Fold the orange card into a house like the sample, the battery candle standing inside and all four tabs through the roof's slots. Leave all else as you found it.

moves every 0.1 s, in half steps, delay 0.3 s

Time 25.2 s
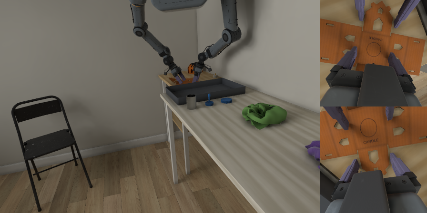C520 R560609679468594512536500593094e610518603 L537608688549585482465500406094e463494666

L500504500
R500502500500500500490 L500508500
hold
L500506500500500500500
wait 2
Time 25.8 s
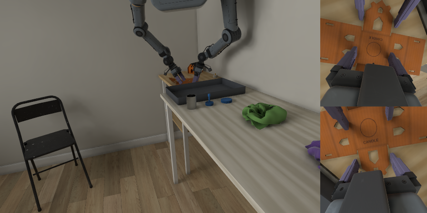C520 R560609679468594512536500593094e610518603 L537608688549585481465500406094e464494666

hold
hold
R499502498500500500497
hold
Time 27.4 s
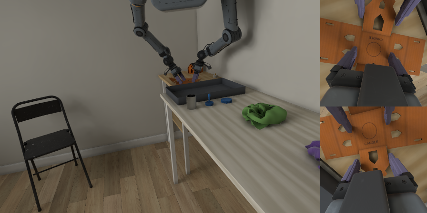C520 R559603680469594512536500593087e610519602 L537608688550585481464500407094e464494666

R478486507
R478490507
R479492506501498502510
hold
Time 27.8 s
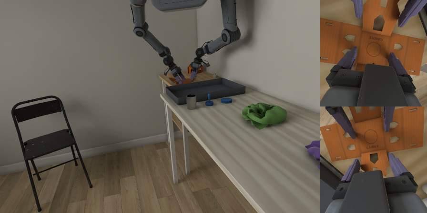C520 R556599681469594512536500593087e608519603 L537608688549585481464500407094e464494666

hold
R497502500
hold
R500500500500500500500
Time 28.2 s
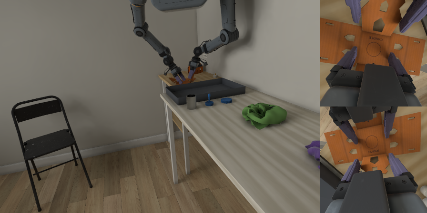C520 R553598682468594512535500594086e607519603 L537608688549585481464500407094e464494666

L498504501
R497504502500500503500 L496494501
R491508505502500506500 L492484503
R482514507505500509500 L483486508
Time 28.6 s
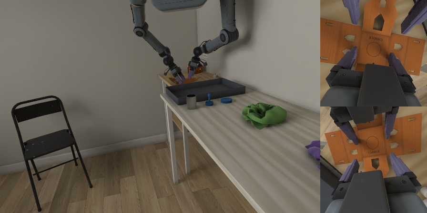C520 R552598682468594512535500594094e607519603 L537608688550585481464500407094e464494666

R478520507506500513500 L475494510e485488507
R473522511505500516500 L458500515e481486508
R472524512505500516500 L440500525501500502500
R475522510507500515500 L426500529501500504500
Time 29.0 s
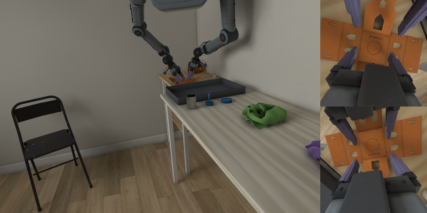C520 R549600683463592514535500594094e606519604 L534606689549585481465500406094e460492668

R481520508506502511500 L421498529
R490520503502500506500 L426500529501500502500
R494516502501500504500 L433500525501500502460
R500510500 L452500517501500502460
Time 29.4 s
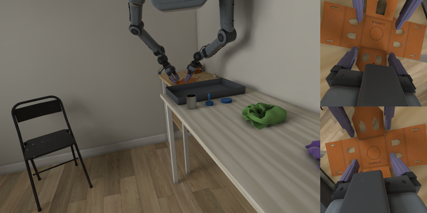C520 R544605685453586518535500594094e603519606 L520606694548586482465500406094e453489669

R502506499 L470500511501500502460
R502506499
L502500499
L506500498498500501461
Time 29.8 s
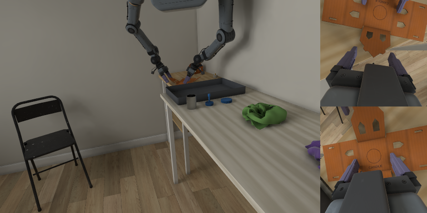C520 R542608686450585519535500594094e603518608 L507605699547587483465500406094e449487669

hold
hold
hold
hold
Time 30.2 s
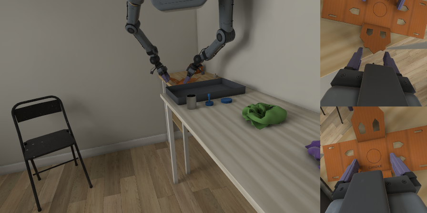C520 R542608686450585519535500594094e603518608 L507605699546587482465500406048e450487669

hold
L506500498
L510500497500502500500
L512492496
L510482497
L515476496
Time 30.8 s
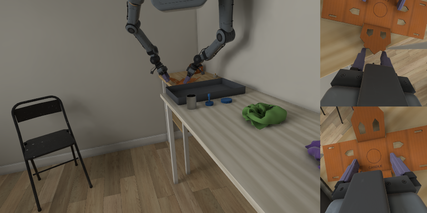C520 R542608686450585519535500594094e603518608 L508605699546587482464500407045e451487669

L521474494
L525472490
L531470488
L537474486
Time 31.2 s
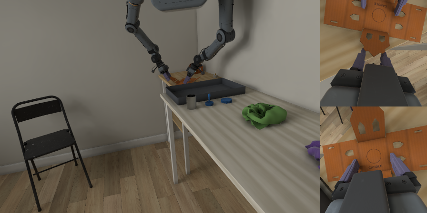C520 R542608686450585519535500594094e603518608 L511601698546587482464500407045e448485670

L539480484
L543486484
L545492482
L545502482
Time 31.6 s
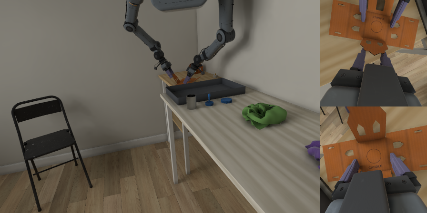C520 R542608686450585519535500594094e603518608 L520595695546587482464500407045e446483670

L545512482e530510502
L540522483e533514499
L534528485e535518495
L528530488
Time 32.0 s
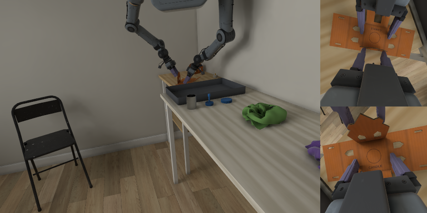C520 R542608686450585519535500594094e603518608 L528595692546587482464500407045e451485671

L522530493
L516528495
L512524493
L509518495
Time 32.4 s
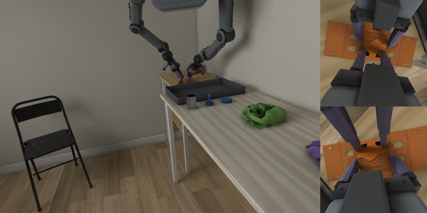C520 R542608686450585519535500594094e603518608 L536601689546587482464500407045e459489670

L506514498
L503510498
L503508498
hold
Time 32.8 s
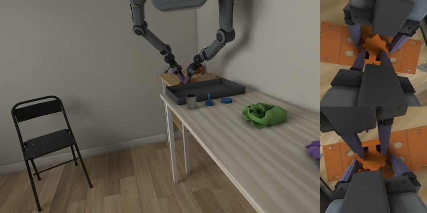C520 R542608686450585519535500594094e603518608 L538605688546587482464500407045e464492668

L502502499
hold
hold
hold
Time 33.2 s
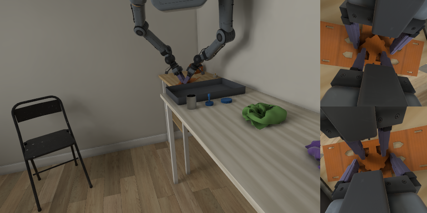C520 R542608686450585519535500594094e603518608 L539607687546587482464500407045e465492668

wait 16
L498496501
L496490501
L490482503
L484478505
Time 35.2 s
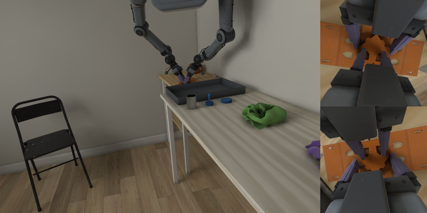C520 R542608686450585519535500594094e603518608 L539607687546587482464500407045e464492668

L477472510
L469468512
L461472516
R502504499 L458480515499500498540
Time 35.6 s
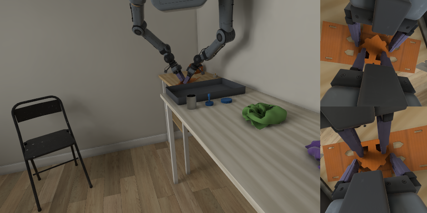C520 R542608686450585519535500594094e603518608 L536602688546587482464500407045e459489669

R506494498 L463488514499500498540
R511484494 L470496511500500500540
R518486493499500496500 L487504506501500502540
R527496489497502490500 L498510501501500502539
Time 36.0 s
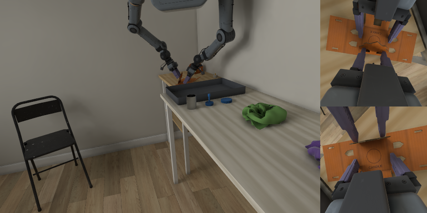C520 R543608686450585519535500594094e603519607 L527597692547587482464500407045e451486670

R545498482493502482500 L502512499501500502500
R564500475490500477500e521500481 L502512499501500504500
R577498472489500473500 L502510499
R583498470489500470500 L503508500501500502500
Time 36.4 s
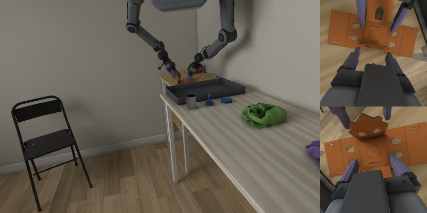C520 R548606684455588518536500593094e607519604 L525598693546587482464500407085e451486670

R578498469488500472500 L504506499501500502500
R569498471490498475460 L510502497
R552498482492498481460 L515500493
R533500487496500488460 L521500491
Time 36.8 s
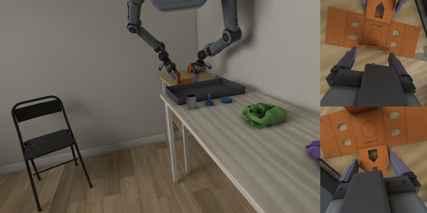C520 R565605677475596510536500593094e613518600 L525600693544588483464500407094e453487670

R512500496498500494500 L518500493
R500500500499500498462 L512500496
L506500498
hold
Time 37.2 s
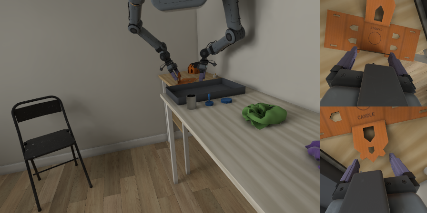C520 R575605673487599505536500593076e615518599 L529600691544588483464500407094e455487670

R499500498
L500500500500500500490
hold
hold
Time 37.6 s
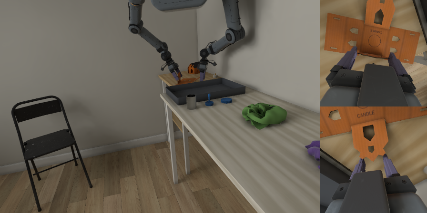C520 R574605674487599505536500593051e615518599 L530600691544588483464500407094e455488670

hold
hold
hold
R495500504 L500502500500500500497
